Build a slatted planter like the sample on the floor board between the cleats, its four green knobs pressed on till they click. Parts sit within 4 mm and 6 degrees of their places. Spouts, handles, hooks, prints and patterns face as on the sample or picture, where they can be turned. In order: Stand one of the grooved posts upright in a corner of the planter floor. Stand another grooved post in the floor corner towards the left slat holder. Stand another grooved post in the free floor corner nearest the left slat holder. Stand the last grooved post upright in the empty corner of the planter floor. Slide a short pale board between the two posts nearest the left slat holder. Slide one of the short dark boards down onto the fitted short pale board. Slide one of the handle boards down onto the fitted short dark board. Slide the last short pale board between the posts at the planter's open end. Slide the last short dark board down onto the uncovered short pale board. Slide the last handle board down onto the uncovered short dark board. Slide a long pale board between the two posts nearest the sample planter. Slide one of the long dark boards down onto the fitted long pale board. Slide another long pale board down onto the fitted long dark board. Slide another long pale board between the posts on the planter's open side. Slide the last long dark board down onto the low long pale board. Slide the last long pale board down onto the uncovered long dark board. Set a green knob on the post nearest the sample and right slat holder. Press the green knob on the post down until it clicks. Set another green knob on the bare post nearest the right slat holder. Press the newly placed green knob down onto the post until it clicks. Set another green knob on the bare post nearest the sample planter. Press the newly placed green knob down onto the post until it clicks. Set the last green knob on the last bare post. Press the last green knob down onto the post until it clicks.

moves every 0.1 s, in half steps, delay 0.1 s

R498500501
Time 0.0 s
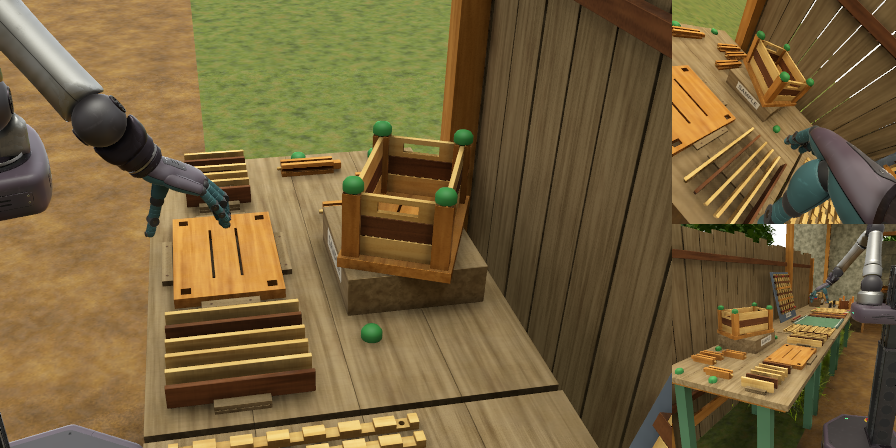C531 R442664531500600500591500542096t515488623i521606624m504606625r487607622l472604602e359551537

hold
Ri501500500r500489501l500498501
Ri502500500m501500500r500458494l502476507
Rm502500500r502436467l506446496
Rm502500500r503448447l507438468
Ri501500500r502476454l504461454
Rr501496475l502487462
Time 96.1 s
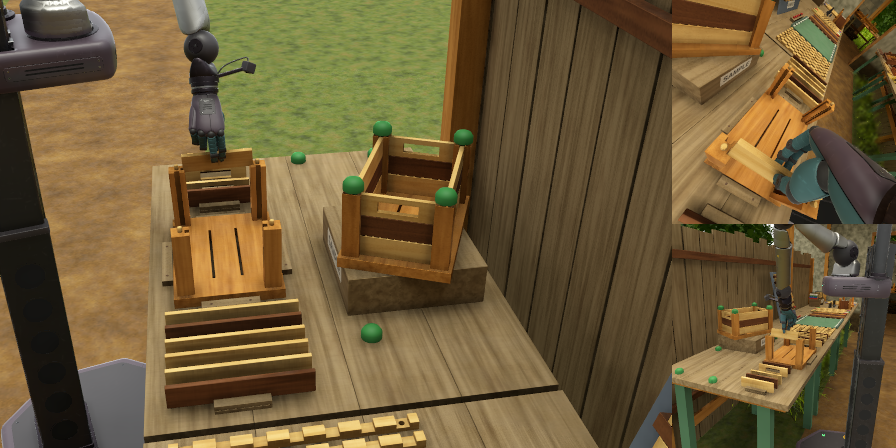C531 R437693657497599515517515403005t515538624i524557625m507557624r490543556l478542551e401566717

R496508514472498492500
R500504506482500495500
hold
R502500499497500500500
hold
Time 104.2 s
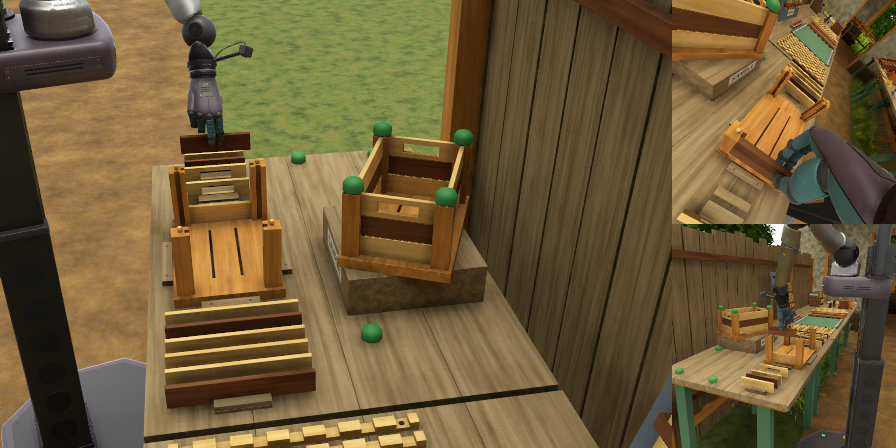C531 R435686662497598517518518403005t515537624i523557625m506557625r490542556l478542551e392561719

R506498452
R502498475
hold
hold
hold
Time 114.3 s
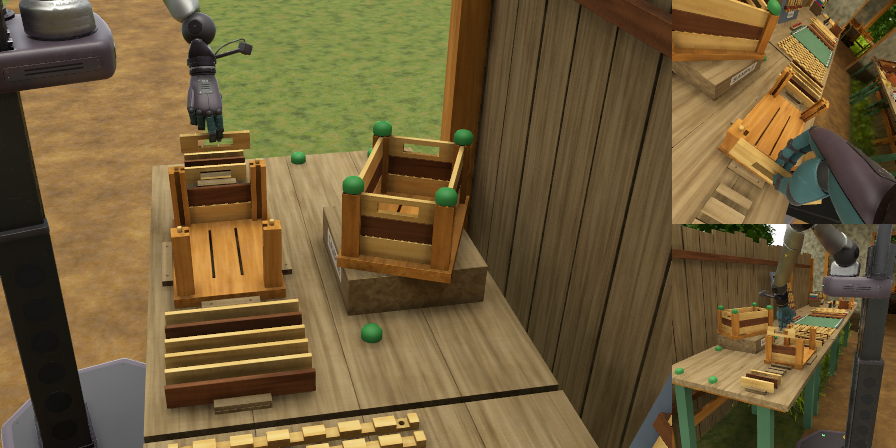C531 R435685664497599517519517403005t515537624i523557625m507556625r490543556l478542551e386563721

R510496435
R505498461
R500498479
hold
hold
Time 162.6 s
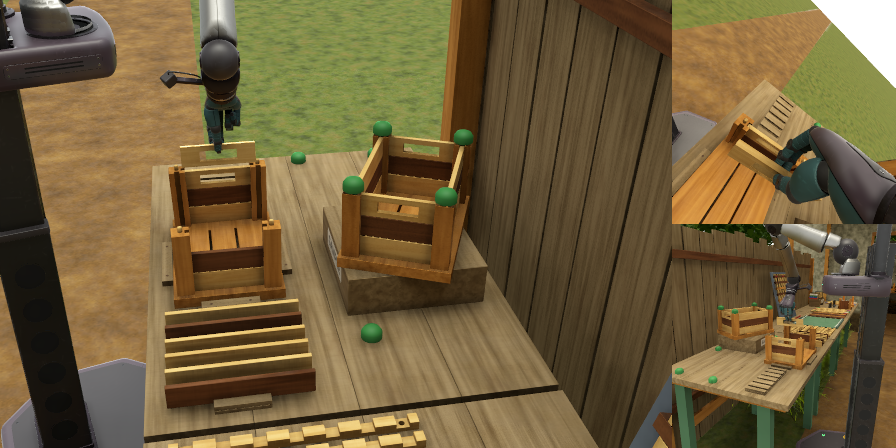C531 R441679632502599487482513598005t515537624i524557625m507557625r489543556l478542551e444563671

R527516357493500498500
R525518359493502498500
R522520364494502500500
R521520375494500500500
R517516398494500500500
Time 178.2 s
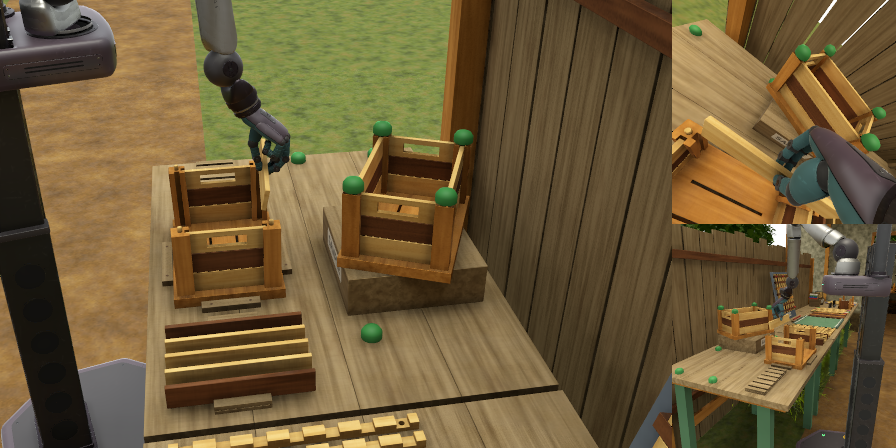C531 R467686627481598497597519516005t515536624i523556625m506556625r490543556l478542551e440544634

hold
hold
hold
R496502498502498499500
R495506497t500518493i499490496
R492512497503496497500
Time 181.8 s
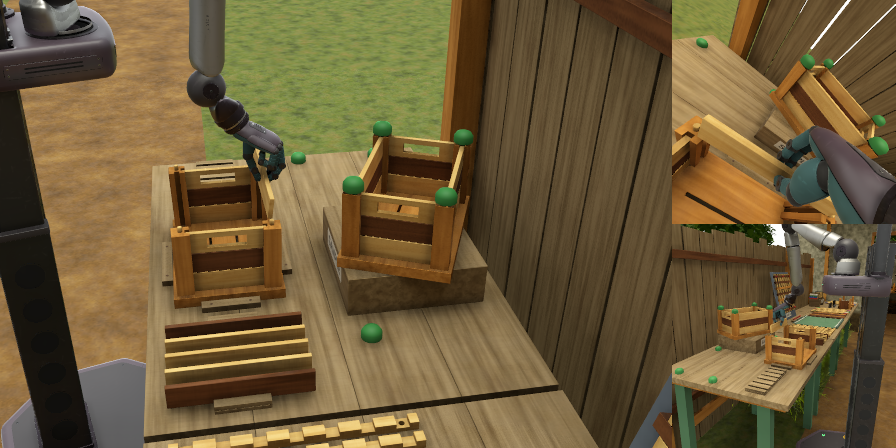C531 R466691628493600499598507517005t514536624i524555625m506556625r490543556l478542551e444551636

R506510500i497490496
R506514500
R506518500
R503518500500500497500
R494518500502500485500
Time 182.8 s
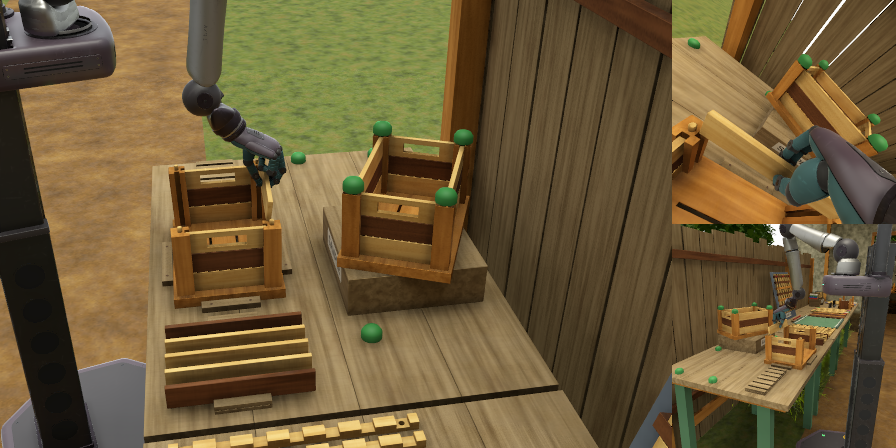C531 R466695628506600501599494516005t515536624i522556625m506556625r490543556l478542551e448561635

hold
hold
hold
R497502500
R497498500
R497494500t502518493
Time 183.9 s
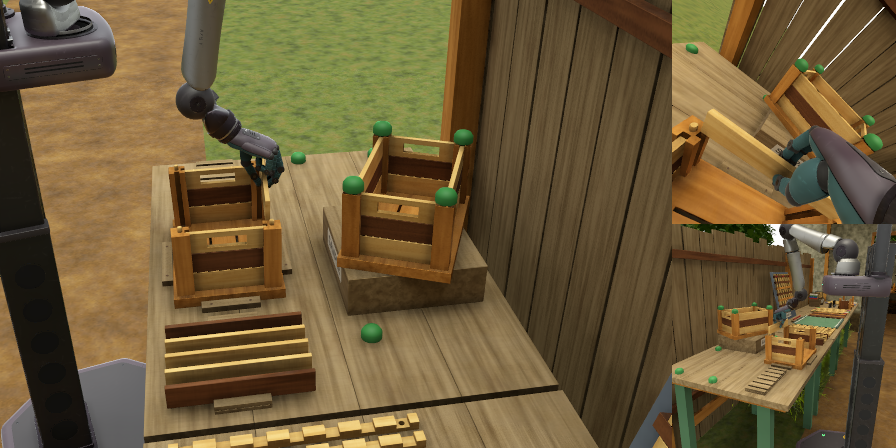C531 R465694628508600502598492516005t516536624i522556625m506556625r490543556l478542551e448560635

hold
R499494498500498506500t501518493i499490496
R499490498498496513500
R500484497496494520500
R499484498494492527500
R502490499496494522500
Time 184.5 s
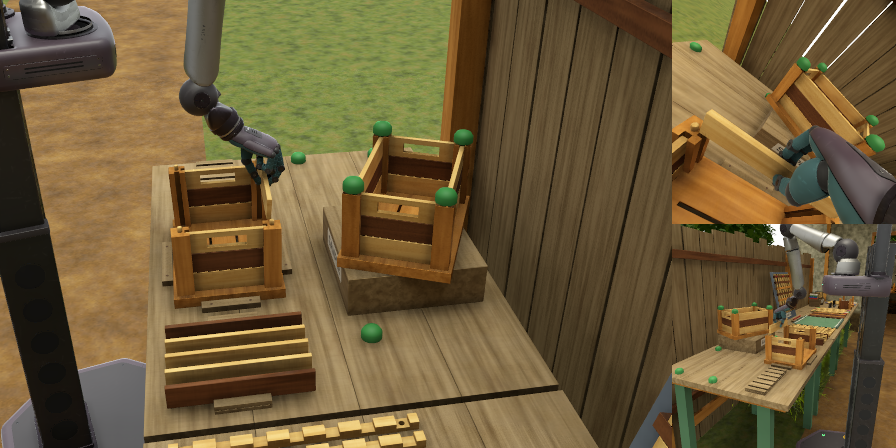C531 R465693628501600501598499518005t516536624i523556625m506556625r490543556l478542551e446555635

R504500499498496515500e494486508
R504510499498498507500
R506514500
R504516502
R503518500502500496500t500518493
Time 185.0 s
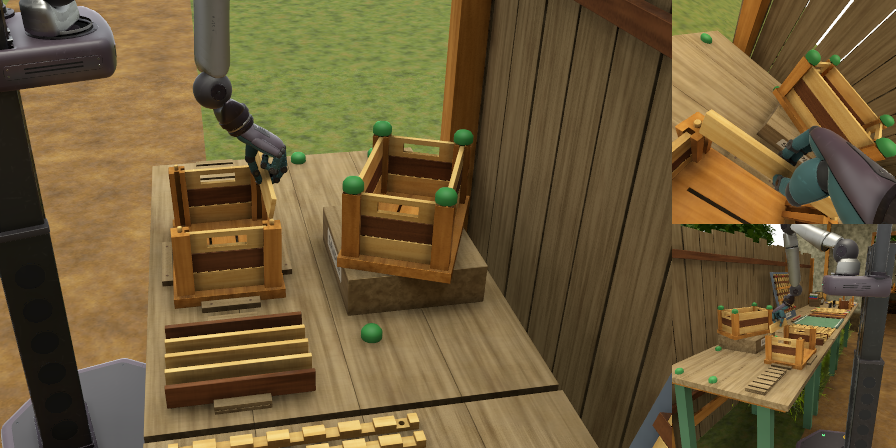C531 R466694628492600499598508520005t516536624i523556625m506556625r490543556l478542551e446555637

R497518500502500485500
R490516498505500472500
R486514496505500469500
R487508498505500472500
R492504497
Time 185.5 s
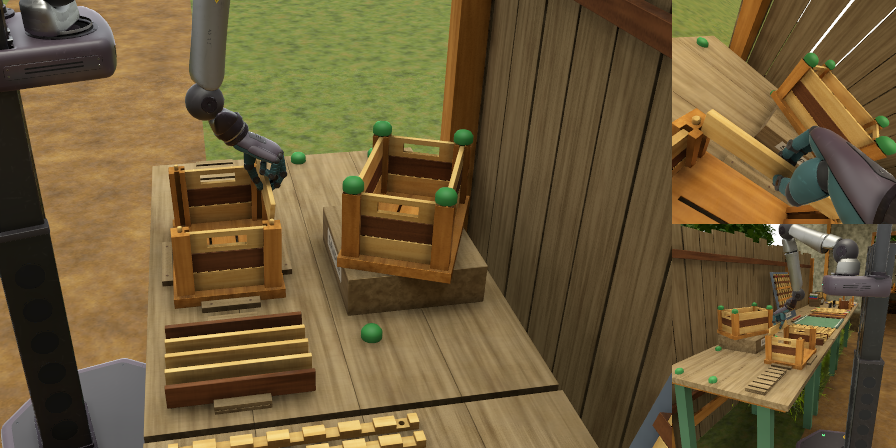C531 R466697628505600501598494520005t515536624i523556625m506556625r490543556l478542551e449564635

hold
hold
hold
hold
R497506500
R497516500
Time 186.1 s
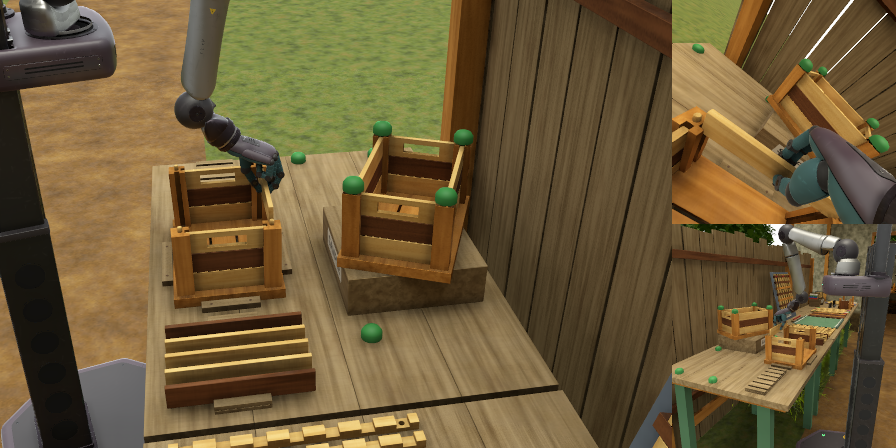C531 R466698627510599502597489520005t515536624i523556625m506556625r490543556l478542551e450566634

R497536500t499518494
R497552500
R496566501
R497574500
R497578500
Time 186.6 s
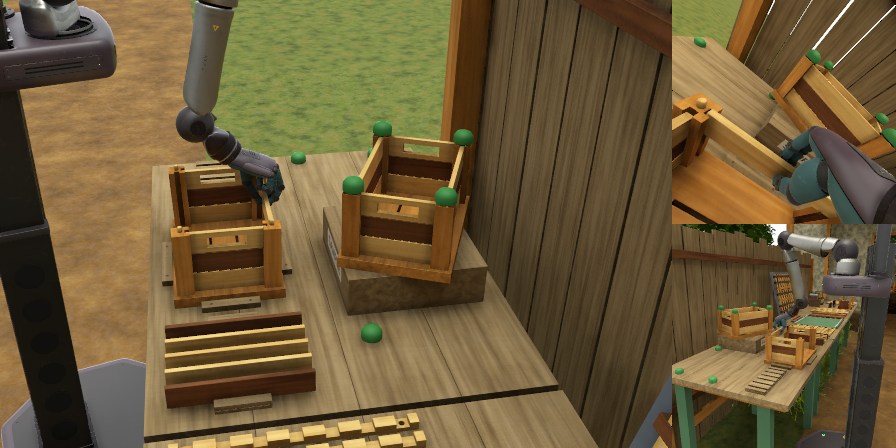C531 R466708628510599502597489520005t515536624i523556625m506556625r490543556l478542551e452576633

R496580498
R496578498
R497576500
R497570500
R496562501
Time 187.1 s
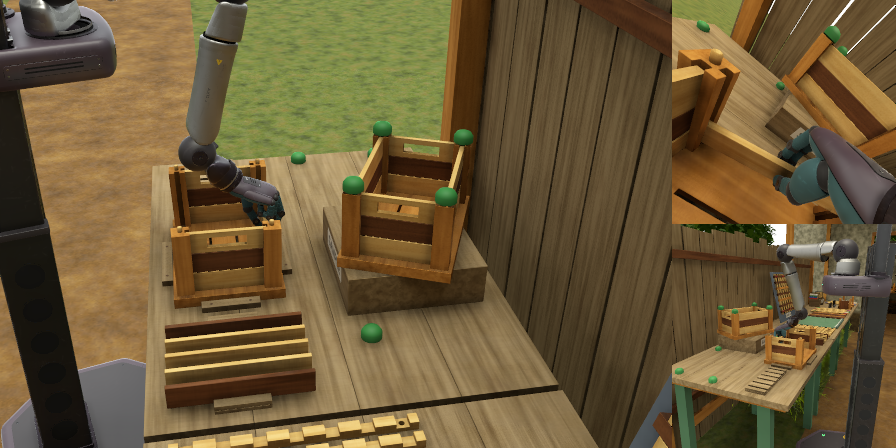C531 R465724627510599502597489520005t514536624i523556625m506555625r490543556l478542551e453592632

R497546500
R497530500t500514495i499493497m500493496
Rt500505499i500498500m500498499
Rt500499500i500501500m500501500
Rt500497500i500503500m499503500
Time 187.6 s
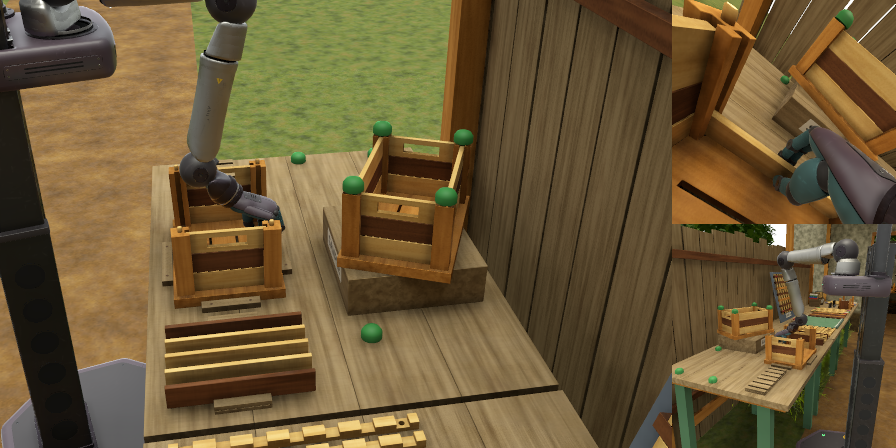C531 R465731627511599502597489520007t514535624i524557626m506556625r490543556l478542551e453599631

Rt500496500i500504500m500504500
Ri500503500
Rt500499500m500503500r500499502l500499501
Ri500501500l501498503
Rt501500500i500501500r500498506l501498506
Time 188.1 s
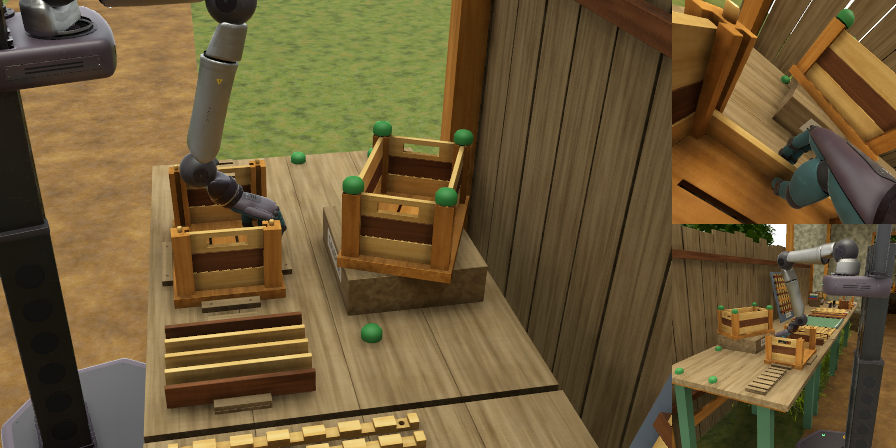C531 R465731627510599502597489520014t514532624i524560625m506561625r490542558l478541552e453599632

Ri500501500m500501500r500499504l501499504
Ri500501500
Rr500500502l500500502
Rr500500502
Rr500500502
Rr500500502l500500502
R499494498t500497500i500503500m500503500r500500502
R499484498502502499500r500500502
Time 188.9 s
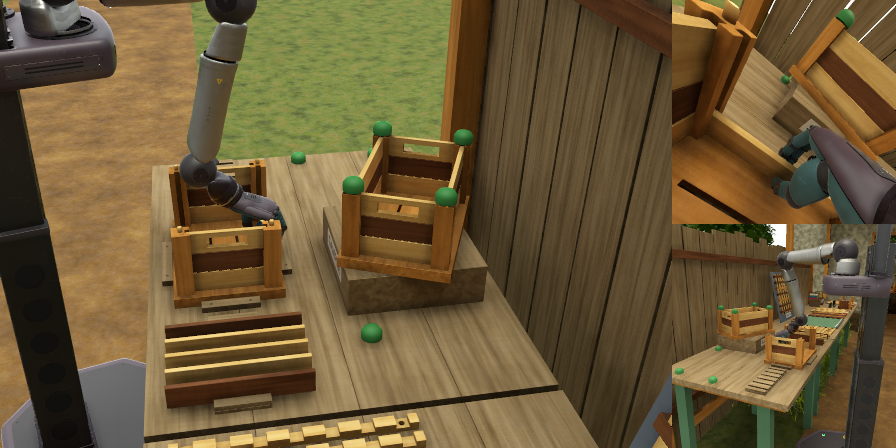C531 R465731627510599502597489520016t515531624i524562625m506562625r490541565l478540559e453599632

R496464493502506499500
R495440486500512500500l501499501
R495418473501520502500
R494402460501530502500
R492392448503540503500
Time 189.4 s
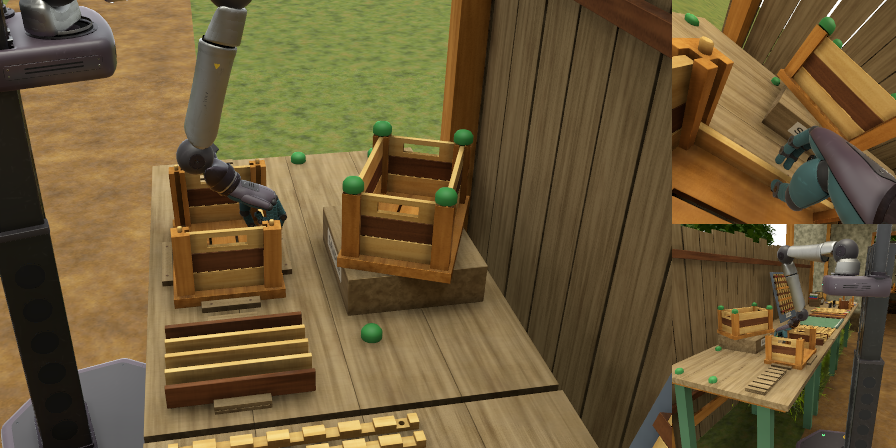C531 R465719624511599502599489511021t515529624i524565625m506565625r490541566l479539560e453587630

R491386441503544503500
R490386437503548503500
R489390433501548504500
R489400427501550504500
R490410421501550504500
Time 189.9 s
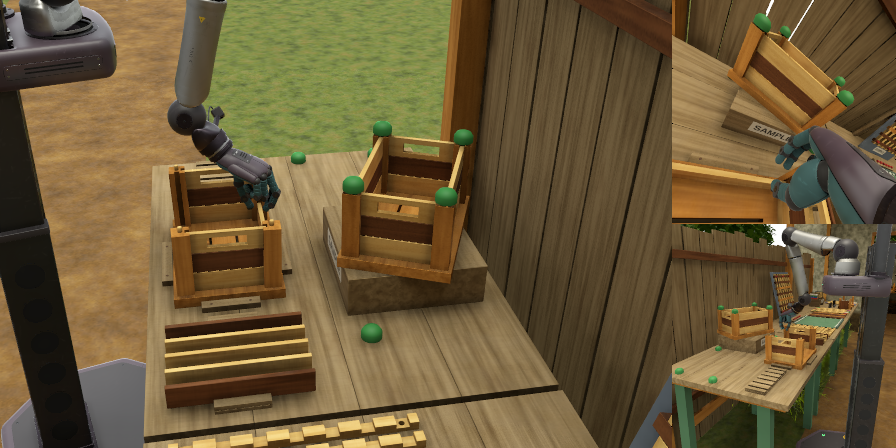C531 R463697611509600500597492478021t515529624i524565625m506565625r490541566l479539560e448563626

R487426413503550503500
R485440404503550503500
R486458396503550503500
R486478390501548504500
R486500390500548503500
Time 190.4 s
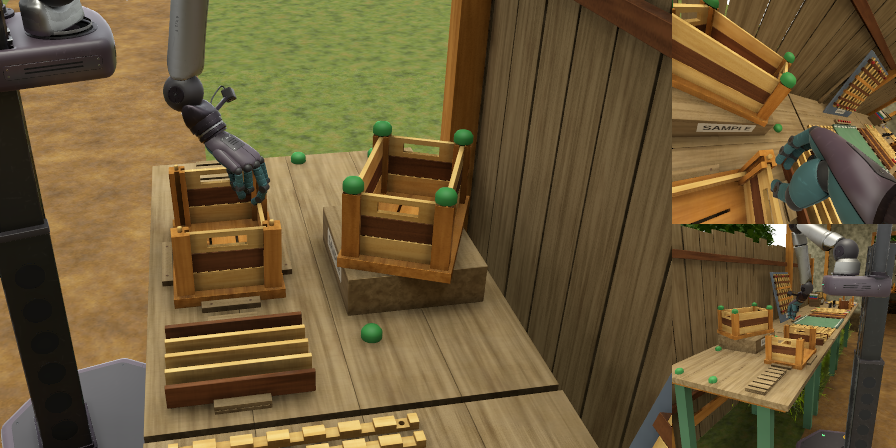C531 R461685591506600500584495445021t515529624i524565625m506565625r490541566l479539560e441550620

R486522390500548503500
R486542396503550503500
R488558404503550503500
R487574413503550503500
R490590421500550503500
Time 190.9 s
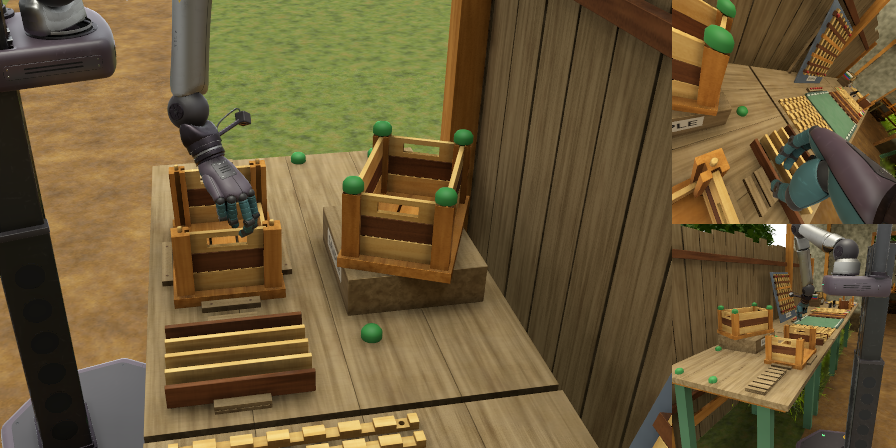C531 R458694570504600500560498420021t515529624i524565625m506565625r490541566l479539560e443558613

R489600427500550503500
R490608431500548503500
R490604437500546503500
R491596444500542503500
R493578456500534503500
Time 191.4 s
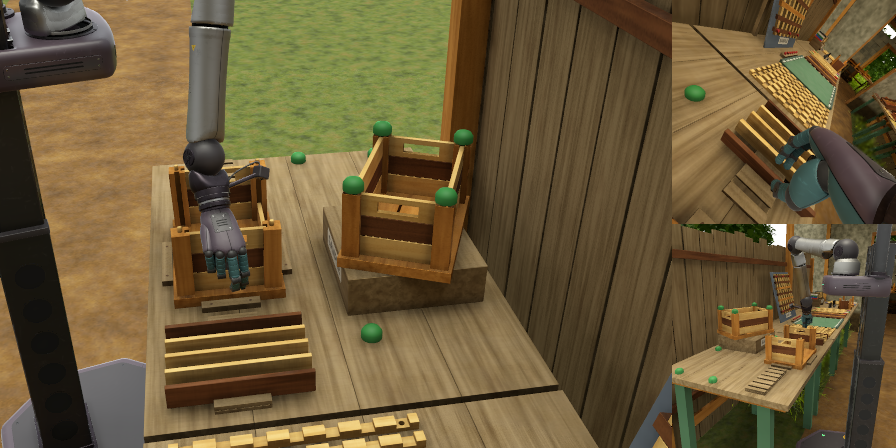C531 R457715556501600500530499405021t515529624i524565625m506565625r490541566l479539560e449582614

R494556468501526502500
R497534481
R496514490500508500500
R497504497
hold
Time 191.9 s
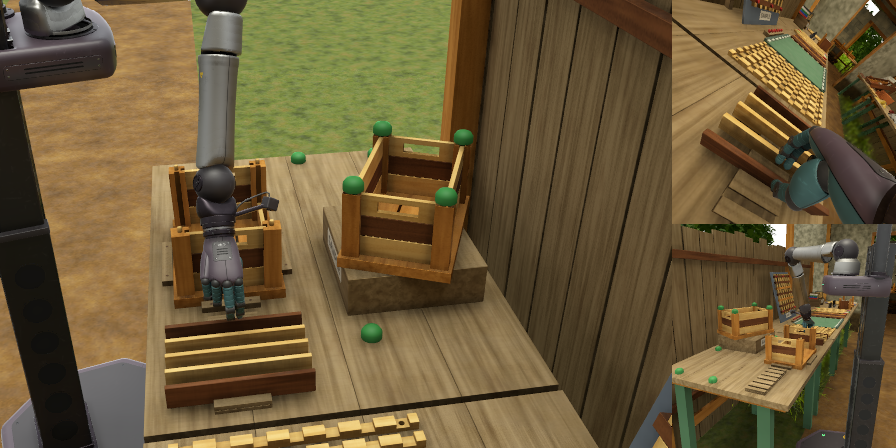C531 R456722551500600500518500402021t515529624i524565625m506565625r490541566l479539560e450592617

hold
R497508500
R496520501
R496536501
R496542501t500505500i500495500m500495500
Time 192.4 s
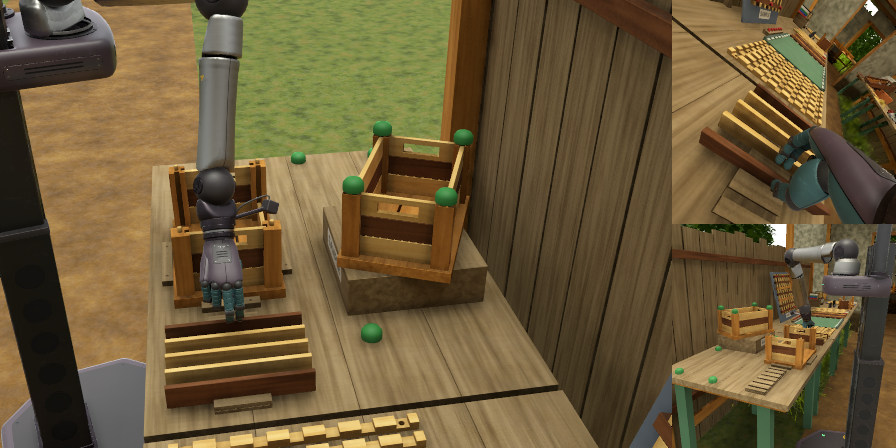C531 R456725551500600500518500402021t515529624i524565625m506565625r490541566l479539560e450595617

R496540501
R498530501t500505500i500495500m500495500
R498518501t500504500i500495500m500495500
Rt500504500i500495500m500495500
Rt500504500i500495500m500495500
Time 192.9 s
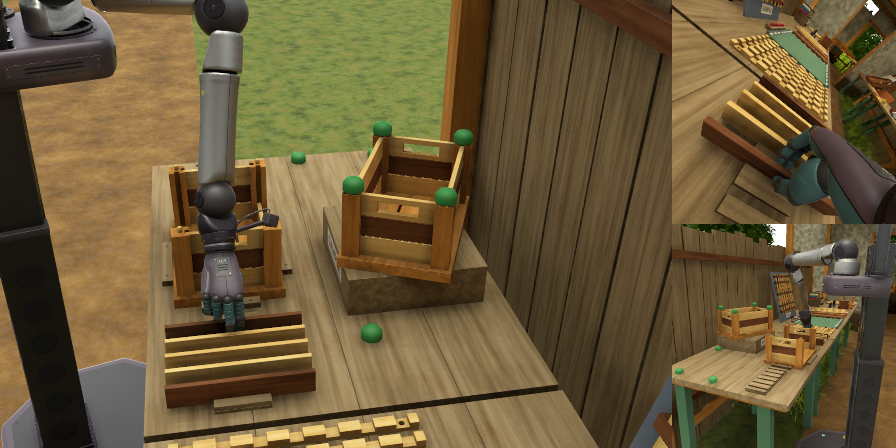C531 R456731551500600500518500402008t515535625i524558626m506558626r490541566l479539560e450601618

Rt500503499i500498499m500499499
Rt501511496i499496498m500496497r500500498l500501498
Rt502518493i498493497m500493496r500500497l501500497
Rt502520492i498491496m499491496
Ri498490496r500500497l501500497
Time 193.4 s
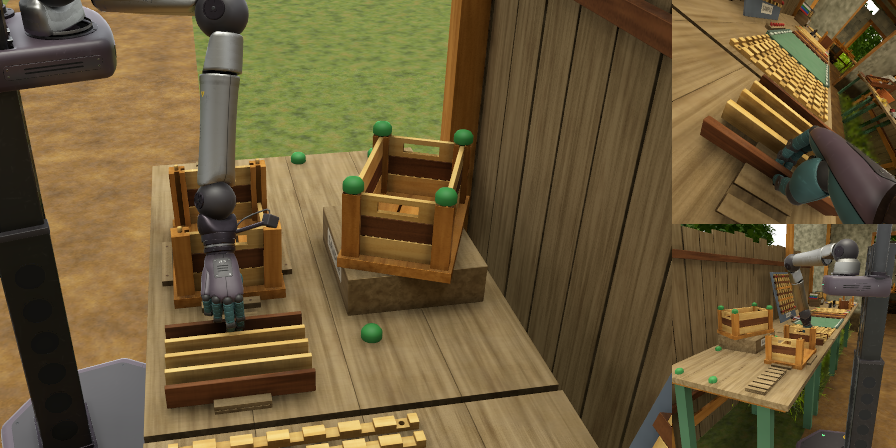C531 R456732552500600500518500402005t515537624i524557625m507557625r490541563l479539557e450602618

R497490500t502518493r500500497
R497478500l500500498
R498454501500498500500r500500497l500500498
R498426504500494500500
R498400507501486502500r500501497l500501498
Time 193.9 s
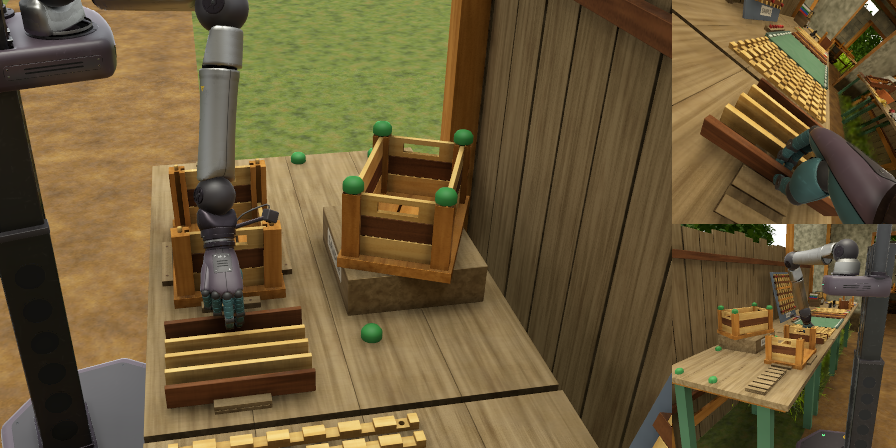C531 R456726552500600500519500402005t515537624i524557625m506557625r490540559l479539554e450595617

R498384510503478503500
R499378514503468503500
R502376520504460505500r500501498l500501498
R501378526504454505500
R504384531504450505500
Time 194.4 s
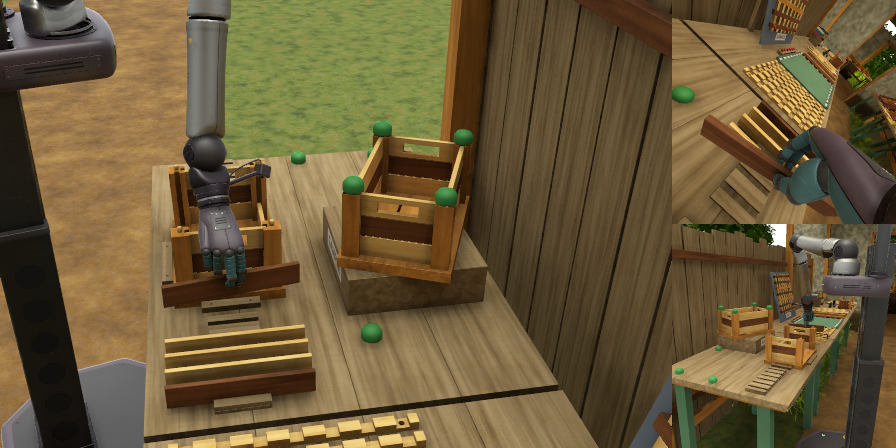C531 R456702555497600501540502408005t515537624i524557625m506557625r490542557l478541551e444568609

R505394539504450505500r499501499l500501499
R507406550505448506500
R507422563505450506500
R508438576505450506500
R511456589504450505500
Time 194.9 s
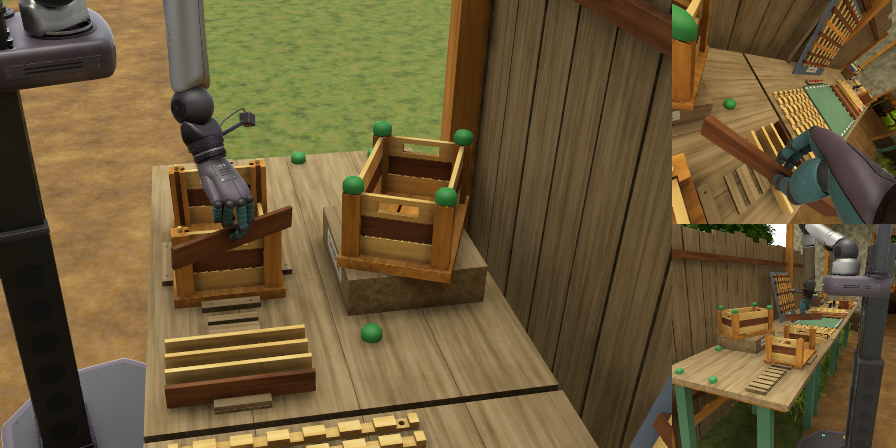C531 R458684565493600502569507428005t515537624i524557625m506557625r490543556l478542551e433546606

R514472602504448505500
R517486613505448506500
R516494619505450506500
R516496622505450506500
R516498624504450505500
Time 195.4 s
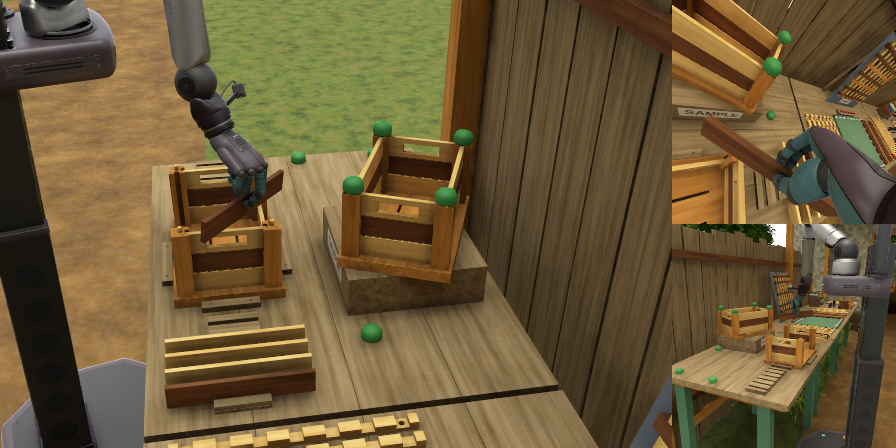C531 R461680587488599501590512458005t515537624i524557625m506557625r490543556l478542551e430540610

R517500623504450505500
R517502623504450505500
R516506619505450506500
R515514617505450506500
R514522610505452506500
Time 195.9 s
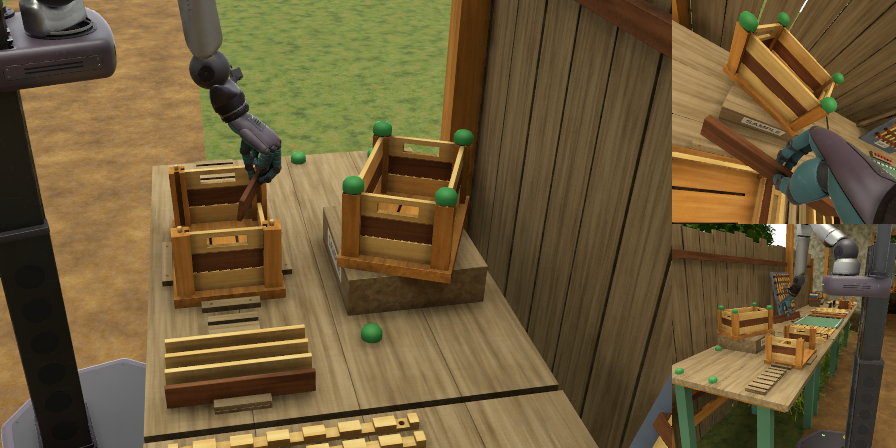C531 R465681612484599499598516492005t515537624i524557625m506557625r490543556l478542551e433539617

R512526599504456505500
R509524580503464503500
R505520557503474503500
R502512536501484502500
hold
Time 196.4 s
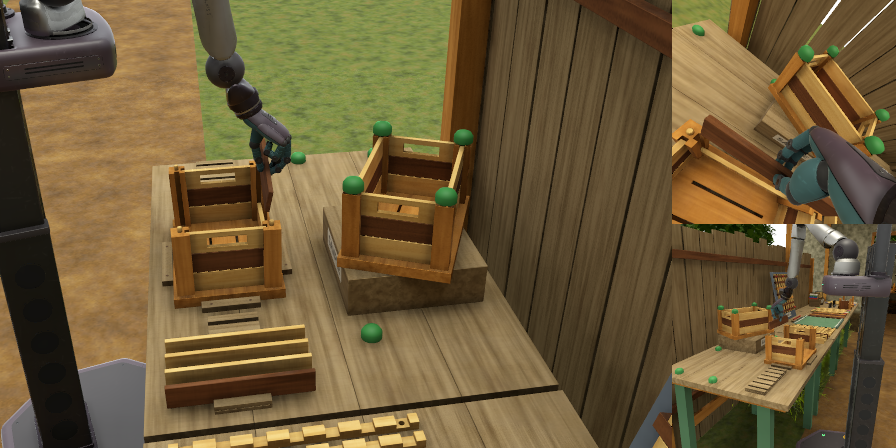C531 R467686627481598496597519516005t515537624i524557625m506557625r490543556l478542551e437543620

hold
hold
hold
R496502498502498499500
R492506497
R489512496500498497500
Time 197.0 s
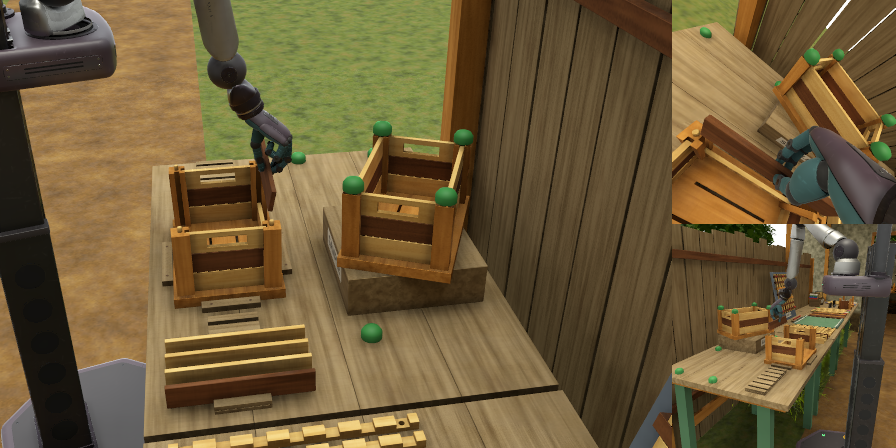C531 R467686628482598496597519518005t515537624i524557625m506557625r490543556l478542551e437544620

R488516495500498497500
R493520498
R500520500
R504520502t501517493i498489496m500490495r500501500
R504520502500500497500
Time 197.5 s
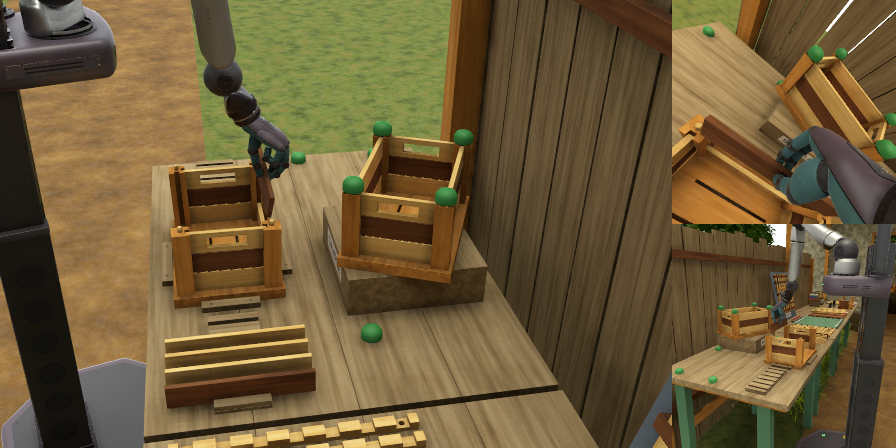C531 R467690628483598497597518519005t515537624i524557625m506557625r490543556l478542551e439548620

R497520500502500487500e519528510
R490518498505500475500e521536503
R483514496505500469500
R480516496505500472500
R483514496503500482500
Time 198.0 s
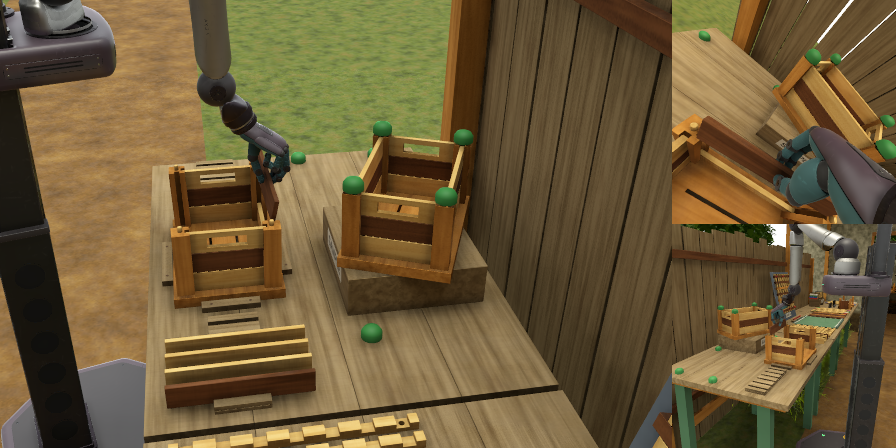C531 R467693628495600499598505520005t514536623i524556625m506556624r490543556l478542551e443553620

R489510496502500490500
Rt503518494i498491497m499492497
hold
hold
hold
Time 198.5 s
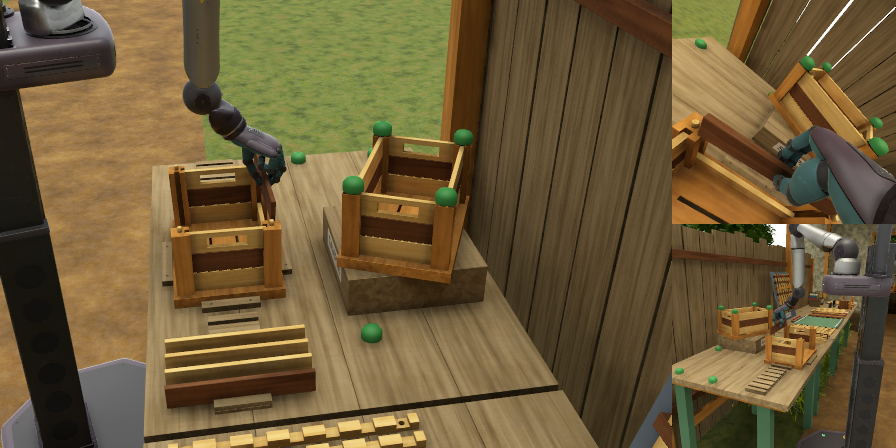C531 R466694628502600500598498520005t514537624i524556625m506557625r490543556l478542551e443555619

R496502498i497490496m500491496
R496498498
R496494498
R497492500
hold
hold
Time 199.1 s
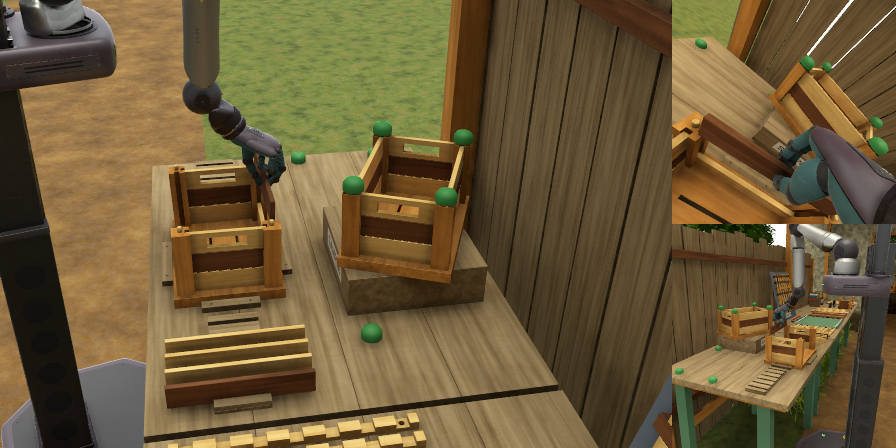C531 R466693627502600500598499520005t514537624i523556625m507557625r490543556l478542551e443554619

hold
R497498500
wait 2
R497494500498502507500
R498490501496502514500
R501488502494504521500
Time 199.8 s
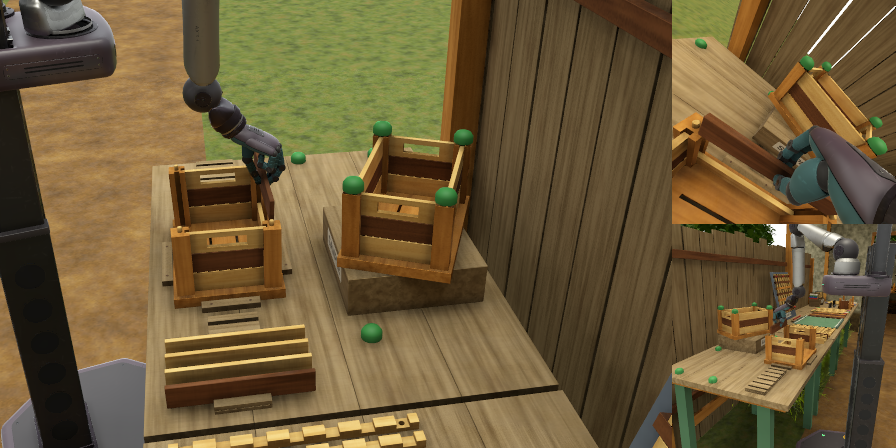C531 R465692627498600499598502519005t514537624i523556625m507557625r490543556l478542551e442553619

R503488503494504524500
R504496502495502518500
R504506502496502511500
R506514500
R504520502500500500500t504518494m499490495
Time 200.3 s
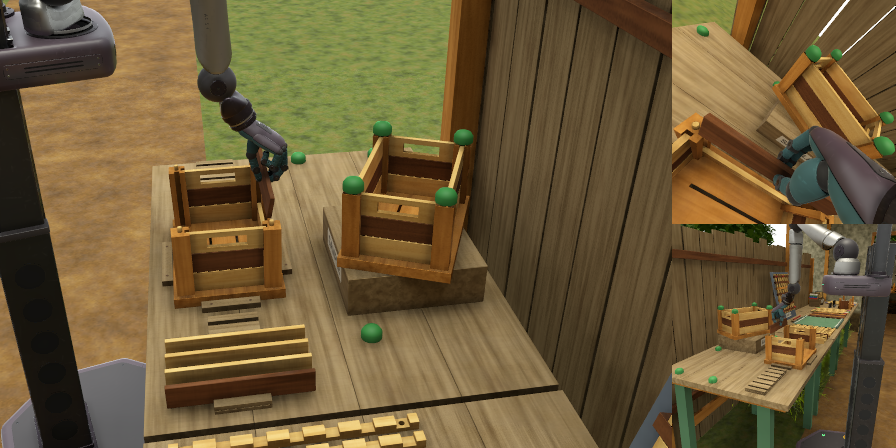C531 R466692628487599496598513517005t514537624i523556625m507557625r490543556l478542551e442550623

R499520498502500487500
R490518498505500475500
R485514498506500468500
R486508496506500471500
R490504498504500480500
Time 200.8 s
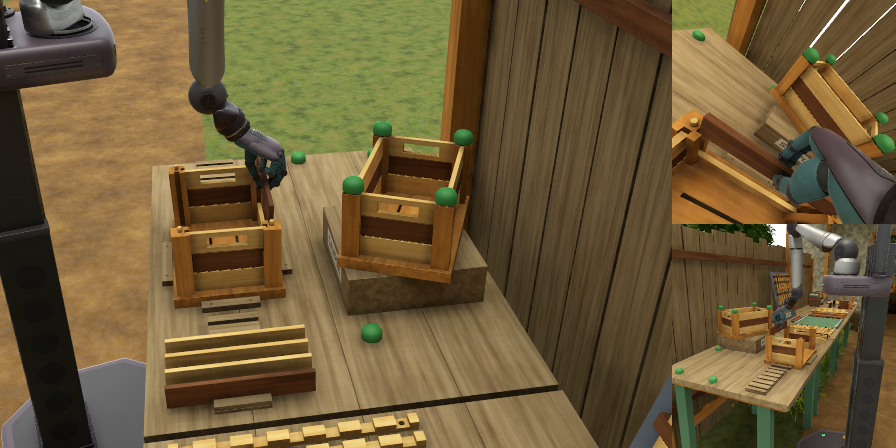C531 R466696628501600499598499517005t515536624i523556625m507556625r490543556l478542551e445557621

R493502498
hold
hold
hold
R497508500
R497518500
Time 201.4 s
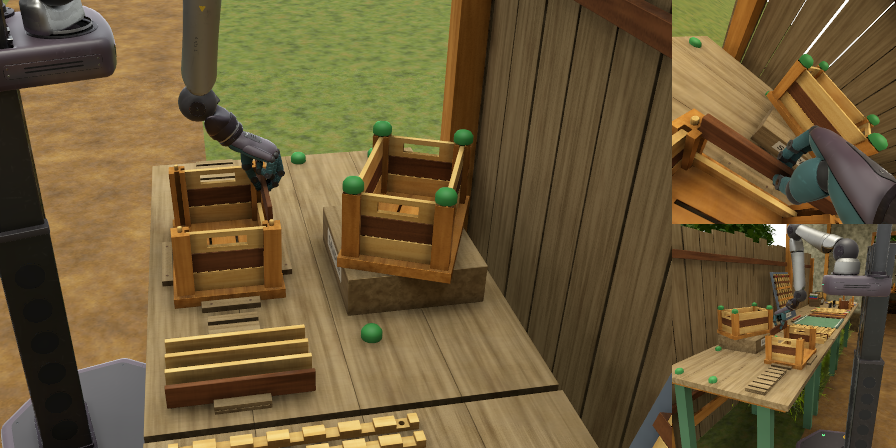C531 R465696627506600500598495517005t515536624i523556625m507556625r490543556l478542551e445560619

R497538500501500502500
R500556500
R497570500501500504500
R497576500
R497574500
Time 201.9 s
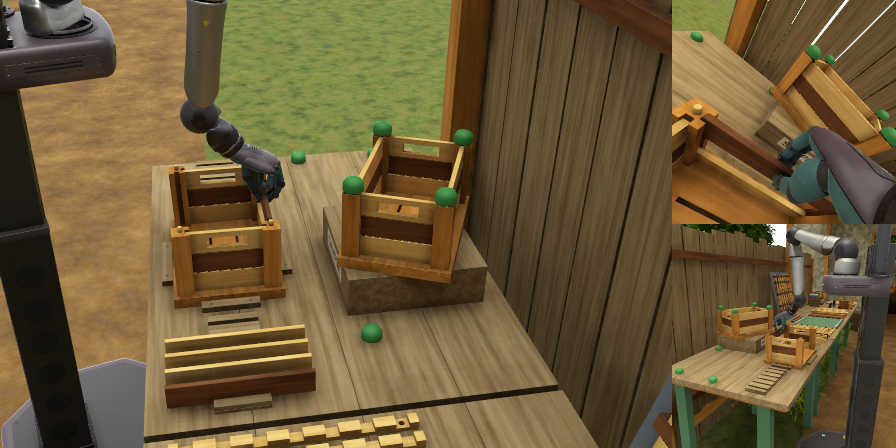C531 R465706627504600501598496517005t515536624i523556625m507556625r490543556l478542551e448571618

R497566500
R497548500
R497532500t502514495i499493497m499493496
Rt501505499i500498499m500497499
Rt500499500i500501500m500501500
